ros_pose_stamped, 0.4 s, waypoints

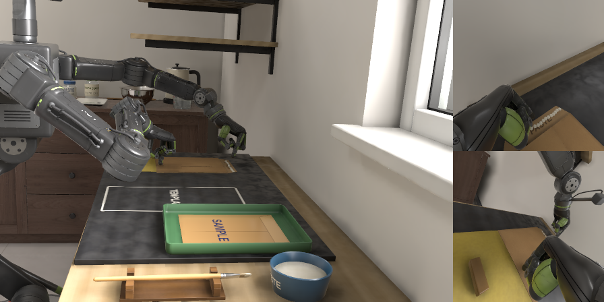R 410 12 31, 17 9 -98, 85 49 19, 0, tips 21 44 80, 18 44 123, 6 43 74, -10 40 66, -22 39 60. L 647 24 50, -10 -40 -91, -97 25 0, 0, tips 21 -44 80, 17 -46 124, 6 -44 74, -10 -40 66, -22 -39 60. Base. Camera 216 -1454 413, 26 94 -22, 97 -25 6
right_pose: {position: {x: 0.4098, y: 0.0121, z: 0.0306}, orientation: {x: 0.497, y: 0.863, z: 0.080, w: 0.052}}
right_gripper: {position: 0.0000}
right_thumb: {thumb_x: 0.0209, thumb_y: 0.0435, thumb_z: 0.0804}
right_index: {index_x: 0.0179, index_y: 0.0437, index_z: 0.1231}
right_middle: {middle_x: 0.0061, middle_y: 0.0435, middle_z: 0.0744}
right_ring: {ring_x: -0.0097, ring_y: 0.0402, ring_z: 0.0664}
right_little: {little_x: -0.0222, little_y: 0.0387, little_z: 0.0598}
left_pose: {position: {x: 0.6466, y: 0.0240, z: 0.0503}, orientation: {x: 0.599, y: -0.772, z: 0.130, w: 0.166}}
left_gripper: {position: 0.0000}
left_thumb: {thumb_x: 0.0209, thumb_y: -0.0438, thumb_z: 0.0803}
left_index: {index_x: 0.0175, index_y: -0.0462, index_z: 0.1240}
left_middle: {middle_x: 0.0058, middle_y: -0.0438, middle_z: 0.0739}
left_ring: {ring_x: -0.0103, ring_y: -0.0404, ring_z: 0.0661}
left_little: {little_x: -0.0220, little_y: -0.0386, little_z: 0.0597}
base: {forward: 0.0000, left: 0.0000, turn_left: 0.000}

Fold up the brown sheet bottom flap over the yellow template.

right_pose: {position: {x: 0.4065, y: 0.0112, z: 0.0180}, orientation: {x: 0.496, y: 0.864, z: 0.070, w: 0.048}}
right_thumb: {thumb_x: 0.0209, thumb_y: 0.0446, thumb_z: 0.0805}
right_index: {index_x: 0.0179, index_y: 0.0428, index_z: 0.1221}
right_middle: {middle_x: 0.0061, middle_y: 0.0435, middle_z: 0.0743}
right_ring: {ring_x: -0.0097, ring_y: 0.0402, ring_z: 0.0663}
right_little: {little_x: -0.0225, little_y: 0.0389, little_z: 0.0602}
left_pose: {position: {x: 0.6537, y: 0.0200, z: 0.0311}, orientation: {x: 0.600, y: -0.771, z: 0.132, w: 0.167}}
left_thumb: {thumb_x: 0.0215, thumb_y: -0.0447, thumb_z: 0.0805}
left_index: {index_x: 0.0176, index_y: -0.0476, index_z: 0.1244}
left_middle: {middle_x: 0.0061, middle_y: -0.0435, middle_z: 0.0746}
left_ring: {ring_x: -0.0103, ring_y: -0.0404, ring_z: 0.0660}
left_little: {little_x: -0.0219, little_y: -0.0381, little_z: 0.0604}
